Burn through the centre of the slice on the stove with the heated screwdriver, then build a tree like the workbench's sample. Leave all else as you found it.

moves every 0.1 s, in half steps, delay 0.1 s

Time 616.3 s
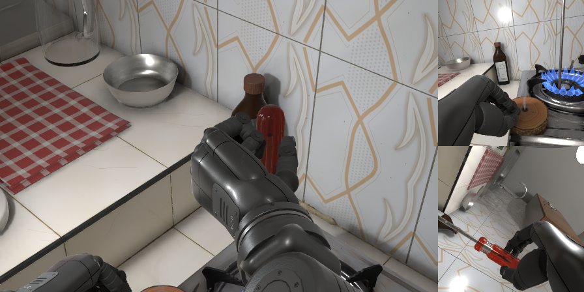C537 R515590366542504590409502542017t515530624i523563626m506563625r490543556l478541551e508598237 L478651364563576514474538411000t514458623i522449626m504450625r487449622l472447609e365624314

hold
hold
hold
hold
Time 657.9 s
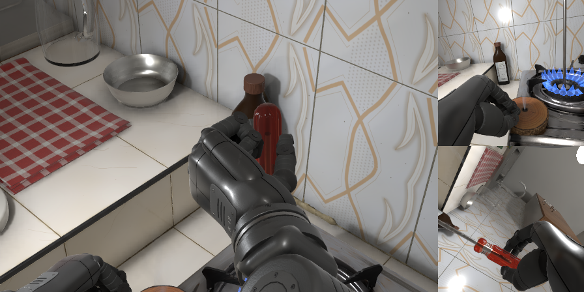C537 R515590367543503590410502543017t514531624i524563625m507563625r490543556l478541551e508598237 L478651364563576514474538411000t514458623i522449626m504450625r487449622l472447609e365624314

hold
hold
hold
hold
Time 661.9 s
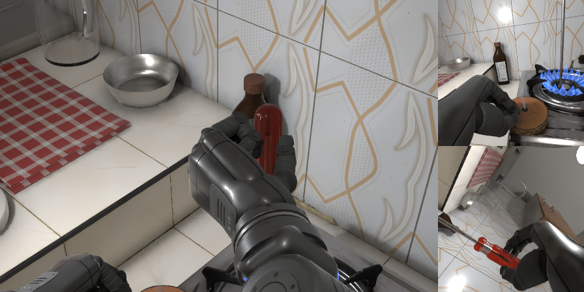C537 R515590367543503590410502543017t515530624i524563625m507563625r490543556l478541551e508598237 L478651364563576514474538411000t514458623i522449626m504450625r487449622l472447609e365624314

hold
hold
hold
hold
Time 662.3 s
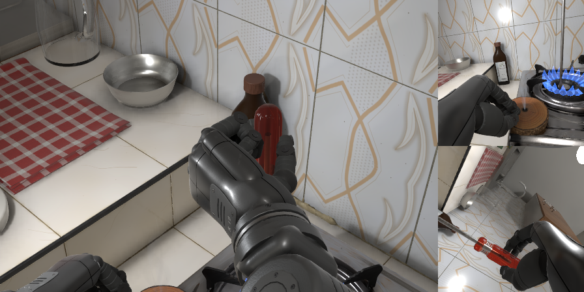C537 R515590367543503590410502543017t515530624i524563625m507563625r490543556l478541551e508598237 L478651364563576514474538411000t514458623i522449626m504450625r487449622l472447609e365624314

hold
hold
hold
hold
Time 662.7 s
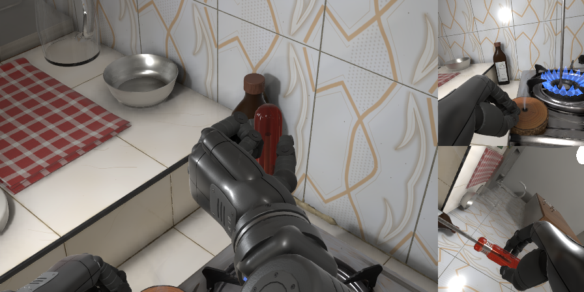C537 R515590367543503590410502543017t515530624i524563625m507563625r490543556l478541551e508598237 L478651364563576514474538411000t514458623i522449626m504450625r487449622l472447609e365624314

hold
hold
hold
hold
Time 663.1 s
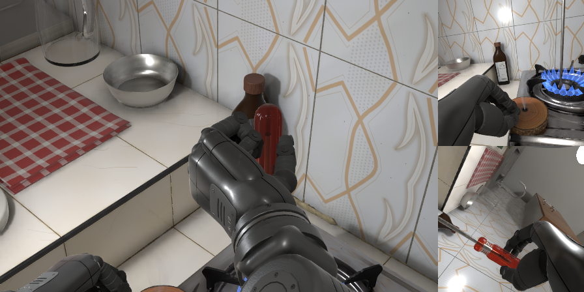C537 R515590367543503590410502543017t515530624i524563625m507563625r490543556l478541551e508598237 L478651364563576514474538411000t514458623i522449626m504450625r487449622l472447609e365624314

hold
hold
hold
hold
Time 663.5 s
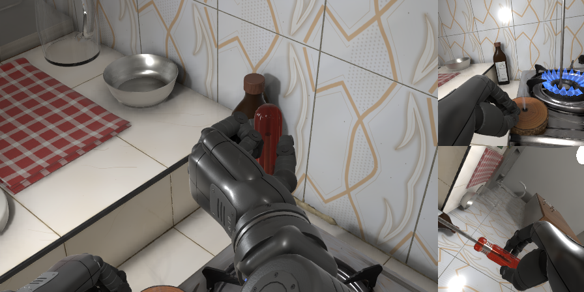C537 R515590367543503590410502543017t515530624i524563625m507563625r490543556l478541551e508598237 L478651364563576514474538411000t514458623i522449626m504450625r487449622l472447609e365624314

hold
hold
hold
hold
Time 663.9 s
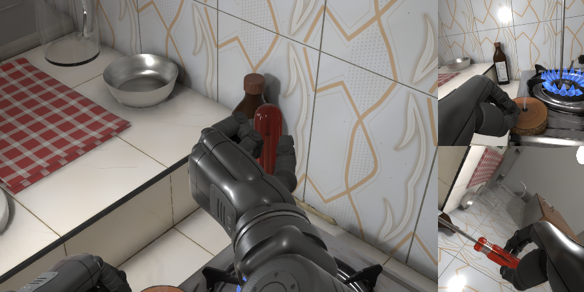C537 R515590367543503590410502543017t515530624i524563625m507563625r490543556l478541551e508598237 L478651364563576514474538411000t514458623i522449626m504450625r487449622l472447609e365624314

hold
R503498497501500504500
R503500497503500507500
hold
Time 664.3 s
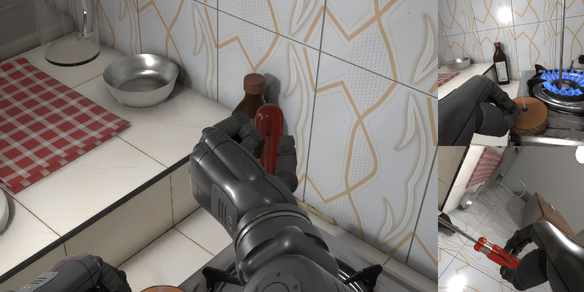C537 R515590367543503590410500543017t515530624i524563625m507563625r490543556l478541551e508598237 L478651364563576514474538411000t514458623i522449626m504450625r487449622l472447609e365624314

R501498496
hold
hold
hold
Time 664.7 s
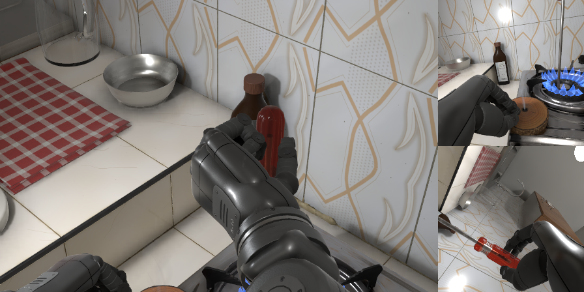C537 R515590367542503590409499543017t515530624i524563625m507563625r490543556l478541551e508599237 L478651364563576514474538411000t514458623i522449626m504450625r487449622l472447609e365624314

hold
hold
hold
hold
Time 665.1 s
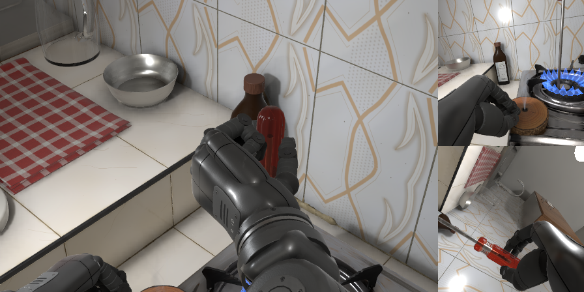C537 R515590367542503590410499543017t515530624i524563625m507563625r490543556l478541551e508599237 L478651364563576514474538411000t514458623i522449626m504450625r487449622l472447609e365624314

Rt503525491
hold
hold
hold
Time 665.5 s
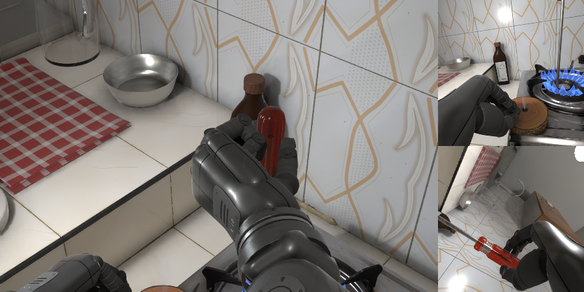C537 R515590367542503590410499543017t516530624i524563625m507563625r490543556l478541551e508599237 L478651364563576514474538411000t514458623i522449626m504450625r487449622l472447609e365624314

hold
hold
hold
hold
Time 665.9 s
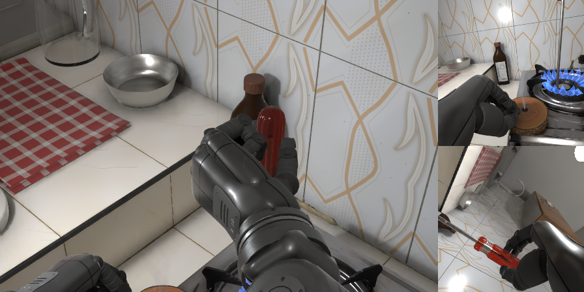C537 R515590367542503590410499543017t516530624i524563625m507563625r490543556l478541551e508599237 L478651364563576514474538411000t514458623i522449626m504450625r487449622l472447609e365624314

hold
hold
hold
hold
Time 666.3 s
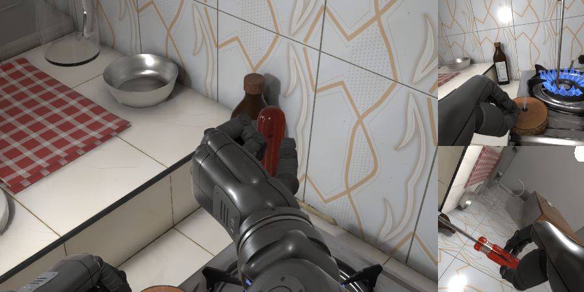C537 R515590367542503590410499543017t516530624i524563625m507563625r490543556l478541551e508599237 L478651364563576514474538411000t514458623i522449626m504450625r487449622l472447609e365624314

hold
hold
hold
hold
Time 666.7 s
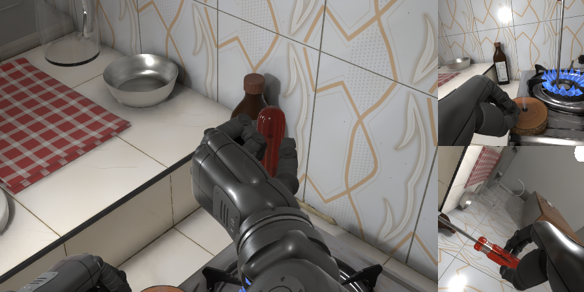C537 R515590367542503590410499543017t516530624i524563625m507563625r490543556l478541551e508599237 L478651364563576514474538411000t514458623i522449626m504450625r487449622l472447609e365624314

hold
hold
hold
hold
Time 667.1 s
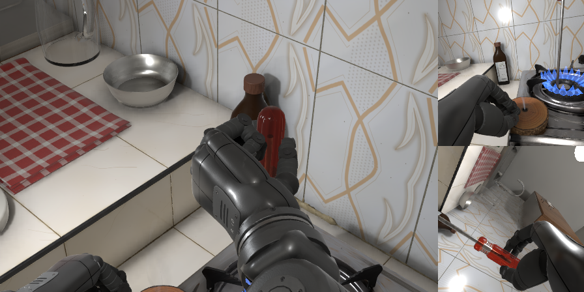C537 R515590367542503590410499543017t516530624i524563625m507563625r490543556l478541551e508599237 L478651364563576514474538411000t514458623i522449626m504450625r487449622l472447609e365624314

hold
hold
Lt500498499
hold
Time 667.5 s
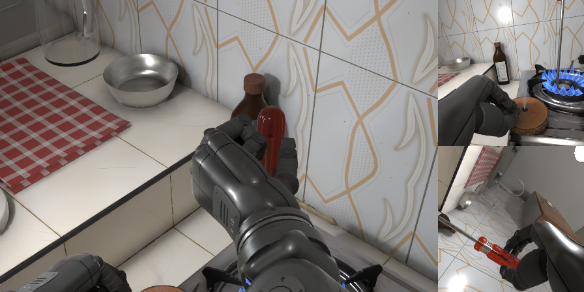C537 R515590367542503590410499543017t516530624i524563625m507563625r490543556l478541551e508599237 L478651364563576514474538411000t514458623i522449626m504450625r487449622l472447609e365624314

hold
hold
hold
hold
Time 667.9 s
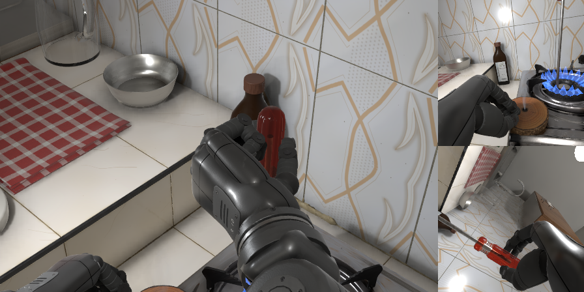C537 R515590367542503590410499543017t516530624i524563625m507563625r490543556l478541551e508599237 L478651364563576514474538411000t514458623i522449626m504450625r487449622l472447609e365624314

hold
hold
hold
Lt501497500
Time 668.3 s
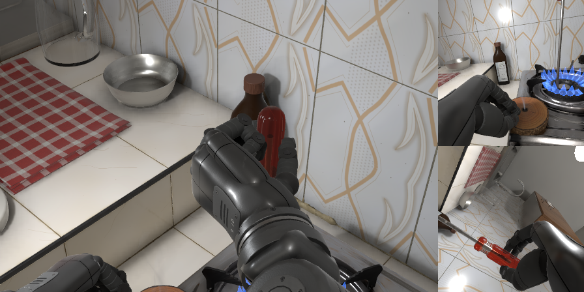C537 R515590367542503590410499543017t516530624i524563625m507563625r490543556l478541551e508599237 L478651364563576514474538411000t514458623i522449626m504450625r487449622l472447609e365624314

hold
hold
hold
hold
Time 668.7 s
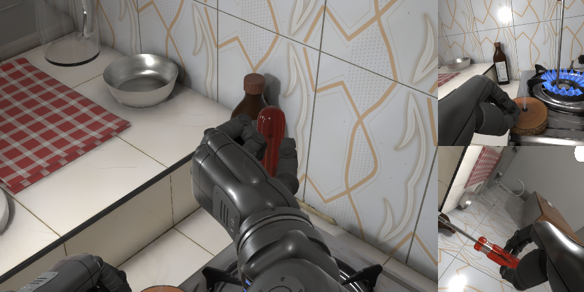C537 R515590367542503590410499543017t516530624i524563625m507563625r490543556l478541551e508599237 L478651364563576514474538411000t514458624i522449626m504450625r487449622l472447609e365624314

hold
hold
hold
hold
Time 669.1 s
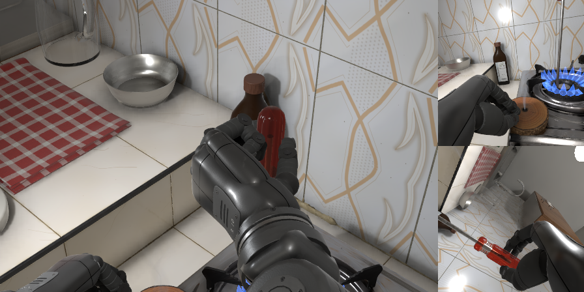C537 R515590367542503590410499543017t516530624i524563625m507563625r490543556l478541551e508599237 L478651364563576514474538411000t514458624i522449626m504450625r487449622l472447609e365624314

hold
hold
hold
hold
